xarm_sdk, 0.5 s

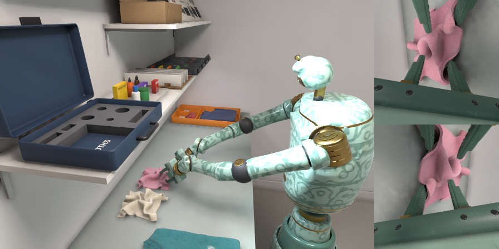R 721 -54 841, 71 29 -64, 59 23 77, 43. L 735 21 848, 68 -33 -65, -59 27 -76, 46. Base. Camera 390 1112 1606, 19 -91 -38, -98 -20 0
right.set_servo_cartesian([721.2, -54.1, 840.5, 129.7, -0.5, 112.0])
right.set_gripper_position(336)
left.set_servo_cartesian([735.2, 21.2, 847.8, -130.4, -0.9, -115.3])
left.set_gripper_position(352)
base.move(0.0, 0.0, 0.0)

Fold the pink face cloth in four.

right.set_servo_cartesian([723.3, -54.0, 838.8, 129.7, -0.6, 111.5])
right.set_gripper_position(164)
left.set_servo_cartesian([737.9, 19.8, 846.4, -130.7, -0.4, -115.3])
left.set_gripper_position(200)
